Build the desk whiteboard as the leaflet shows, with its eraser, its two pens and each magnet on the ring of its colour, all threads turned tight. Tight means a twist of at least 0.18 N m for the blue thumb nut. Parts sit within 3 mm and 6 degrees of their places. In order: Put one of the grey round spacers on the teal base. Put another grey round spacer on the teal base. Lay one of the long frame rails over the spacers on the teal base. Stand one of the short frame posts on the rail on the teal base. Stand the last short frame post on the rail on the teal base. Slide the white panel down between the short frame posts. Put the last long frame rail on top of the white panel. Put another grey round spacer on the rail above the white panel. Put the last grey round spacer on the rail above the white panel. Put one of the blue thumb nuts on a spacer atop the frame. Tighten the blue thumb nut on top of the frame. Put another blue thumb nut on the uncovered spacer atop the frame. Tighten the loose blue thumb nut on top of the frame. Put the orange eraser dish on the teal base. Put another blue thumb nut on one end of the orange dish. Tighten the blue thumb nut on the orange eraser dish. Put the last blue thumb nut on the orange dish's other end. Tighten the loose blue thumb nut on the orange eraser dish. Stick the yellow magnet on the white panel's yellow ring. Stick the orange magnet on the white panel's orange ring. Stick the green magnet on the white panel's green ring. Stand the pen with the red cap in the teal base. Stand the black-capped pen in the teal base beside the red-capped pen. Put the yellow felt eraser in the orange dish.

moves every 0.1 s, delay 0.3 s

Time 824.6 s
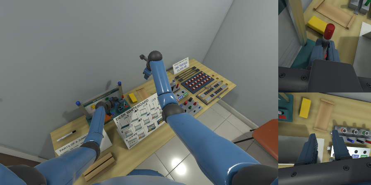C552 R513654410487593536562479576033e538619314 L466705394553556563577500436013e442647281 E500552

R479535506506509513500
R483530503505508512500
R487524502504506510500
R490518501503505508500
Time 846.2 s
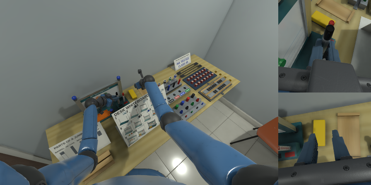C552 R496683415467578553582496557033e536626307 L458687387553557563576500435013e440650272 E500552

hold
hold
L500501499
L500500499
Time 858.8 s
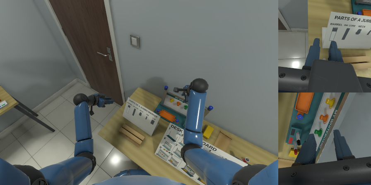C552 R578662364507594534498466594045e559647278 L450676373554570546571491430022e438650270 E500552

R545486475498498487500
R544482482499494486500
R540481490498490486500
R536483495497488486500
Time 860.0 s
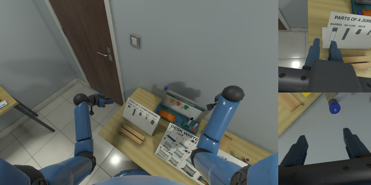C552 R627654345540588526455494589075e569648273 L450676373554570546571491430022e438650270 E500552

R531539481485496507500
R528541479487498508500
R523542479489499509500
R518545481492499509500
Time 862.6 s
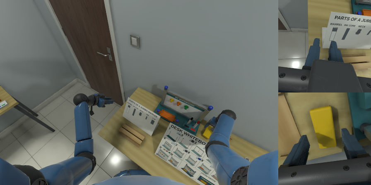C552 R636725335500600500426500567068e585641279 L450676373554570546571491430022e438650270 E500552

R500509500
hold
hold
hold
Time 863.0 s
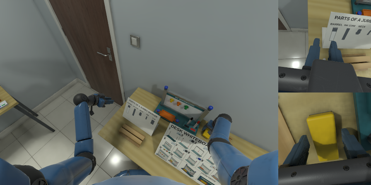C552 R636734334500600500426500567068e588638282 L450676373554570546571491430022e438650270 E500552

hold
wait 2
R500499499
hold
hold
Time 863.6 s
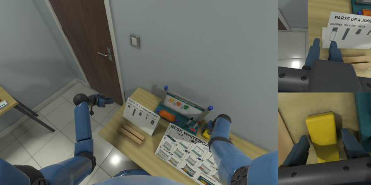C552 R636735334500600500426500567068e588638283 L450676373554570546571491430022e438650270 E500552

R500500500
R500500500500500500477
hold
hold
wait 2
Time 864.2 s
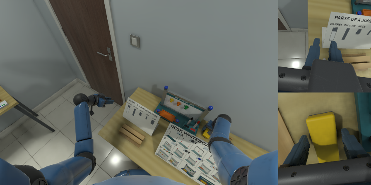C552 R636735334500600500426500567068e588638282 L450676373554570546571491430022e438650270 E500552

hold
hold
R500500500500500500497
hold
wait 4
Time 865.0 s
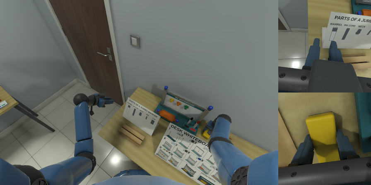C552 R636735334500600500426500567047e588638283 L450676373554570546571491430022e438650270 E500552

R500486500
R501472500
R504466499501499499500
R508463499502498498500
R510457499503495496500
R510453498503492494500
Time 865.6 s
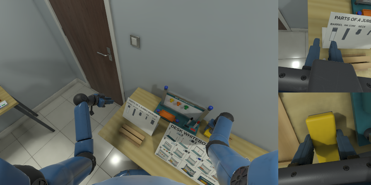C552 R636727334500600501426500567047e585640279 L450676373554570546571491430022e438650270 E500552

R504456496501488493500
R496460494499485493500
R488465493497483493500
R483471494496482494500
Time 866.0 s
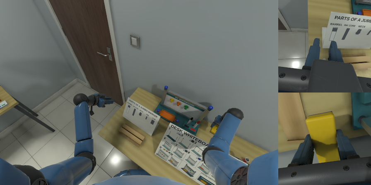C552 R640710334506600505421502561047e581644274 L450676373554570546571491430022e438650270 E500552

R479477494495482495500
R475481493494483495500
R473484494493483496500
R471486495492483496500
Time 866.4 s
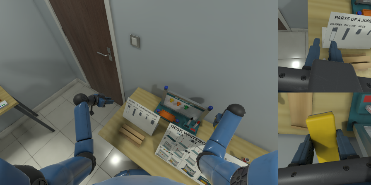C552 R635694331516599504408513537047e575648269 L450676373554570546571491430022e438650270 E500552

R470488495493482497500
R468491495493482497500
R467493496493483497500
R466495497493483498500
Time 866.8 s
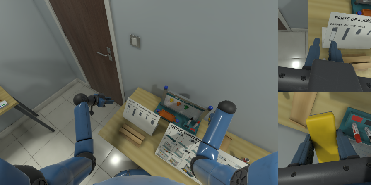C552 R624687328521598499403521513047e567650265 L450676373554570546571492430022e438650270 E500552

R465498500493482499500
R464501503494482499500
R462505507495482500500
R460510512496482502500
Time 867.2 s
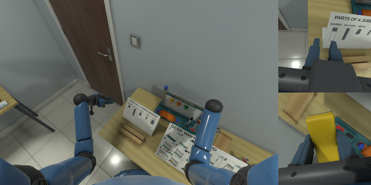C552 R607684327527596495405525481047e561652261 L450676373554570546571491430022e438650270 E500552

R459516518498482504500
R459522522499482505500
R459526525500483507500
R459529527501485510500
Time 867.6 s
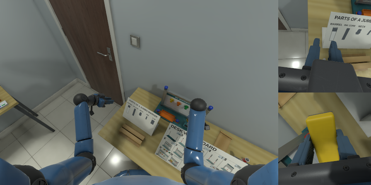C552 R590687331527596496414522453047e557653259 L450676373554570546571492430022e438650270 E500552

R461530526501486511500
R464529522500487511500
R468526518499489510500
R473522513499491509500
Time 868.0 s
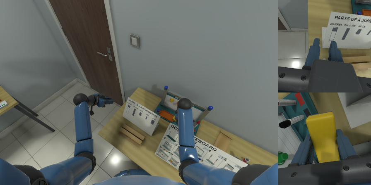C552 R574698341519598501425515435047e555653262 L450676373554570546571492430022e438650270 E500552

R480517509500492508500
R485513506500494506500
R492506503
hold
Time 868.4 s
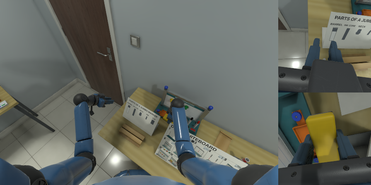C552 R559710349503600501438502422047e554651268 L450676373554570546571491430022e438650270 E500552

R500500500
R500500500
R501500502
R504504511500499500500
R507510522500498500500
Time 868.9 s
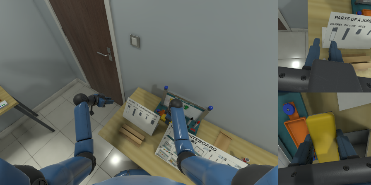C552 R556713350499600501441500420047e554650270 L450676373554570546571491430022e438650270 E500552

R509513530500498500500
R510514533500498500500
R509514530500498499500
R507514524500498499500
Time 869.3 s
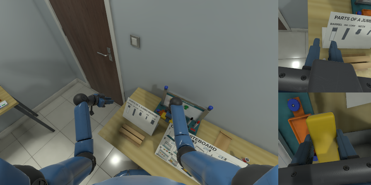C552 R558716357499600501442500418047e554649276 L450676373554570546571492430022e438650270 E500552

R504515515
R502516507
R501515502
R501511501
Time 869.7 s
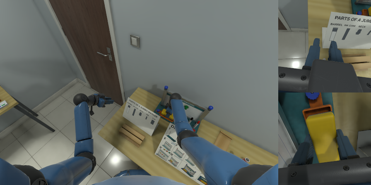C552 R561722368500600500444500417047e556641291 L450676373554570546571491430022e438650269 E500552

R500506500
hold
hold
hold
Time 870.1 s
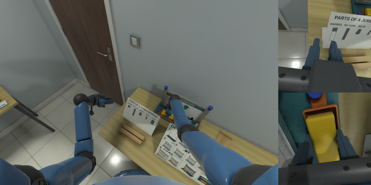C552 R562729370500600500445500417047e557637297 L450676373554570546571491430022e438650270 E500552

R500500499500500500509
hold
hold
hold
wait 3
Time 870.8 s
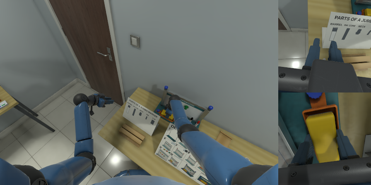C552 R562729370500600500445500417047e557637297 L450676373554570546571491430022e438650270 E500552

hold
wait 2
R500486500
R500474500
R500472498
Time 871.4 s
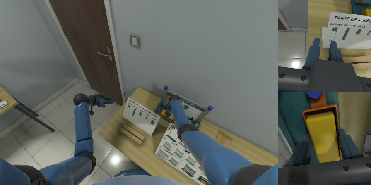C552 R562729370500600500445500417056e557637297 L450676373554570546571491430022e438650270 E500552

R501476494499500500524
R503478485
R505479477
R506479470
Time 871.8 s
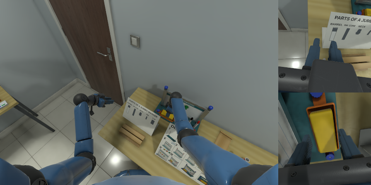C552 R562719370500600501445500417056e556640293 L450676373554570546571491430022e438650270 E500552

R507477468
R506479471500500500500
R503481477500499500500
R495480487500498501500
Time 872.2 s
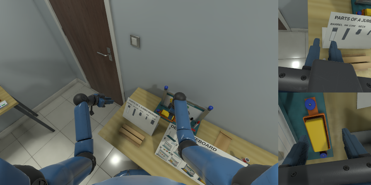C552 R564710359500600500445500417078e556646281 L450676373554570546570491430022e438650270 E500552

R487477495501497501500
R475475503501494501500
R463474508501491502500
R455477509500489502500
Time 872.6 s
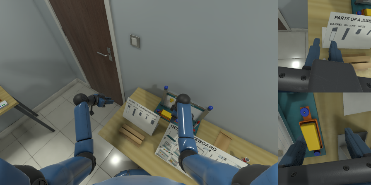C552 R563700351499600501446500416080e556650272 L450676373554570546571492430022e438650270 E500552

R451482508499488502500
R448488506498488501500
R448493503497487501500
R448496500496487500500
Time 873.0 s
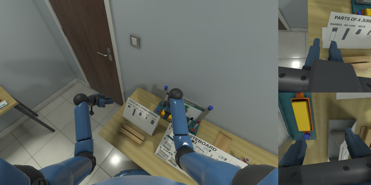C552 R547690354497600502459500409080e552649274 L450676373554570546571492430022e438650270 E500552

R448499498496488500500
R451501496496490499500
R456503494497492498500
R463505493499494498500
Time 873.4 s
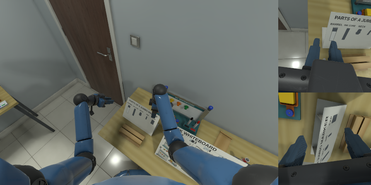C552 R523687355497600496477495403080e545646281 L450676373554570546571492430022e438650270 E500552

R471508492499496497500
R482512490500500497500
R492515488500503497500
R501516487500504496500
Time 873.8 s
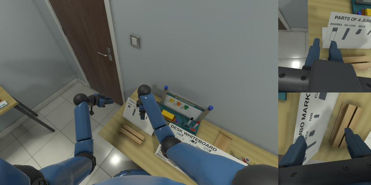C552 R505689352501600492488492401080e537643284 L450676373554570546571491430022e438650270 E500552

R505514489500503497500
R504509493500502499500
hold
hold
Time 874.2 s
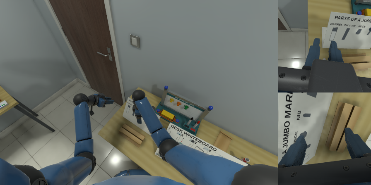C552 R502696348506599492484493402080e534644282 L450676373554570546571491430022e438650270 E500552

L500500500500500500540
L500500500500500500540
L500500500500500500540
L500499500500500500540
L500499499500500500534
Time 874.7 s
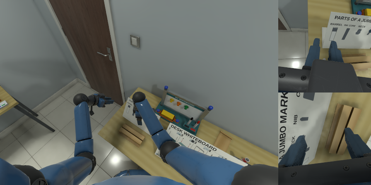C552 R503697347506599492483493402080e535645280 L450676373554570546571491430022e438650270 E500552

hold
L500500500
hold
hold
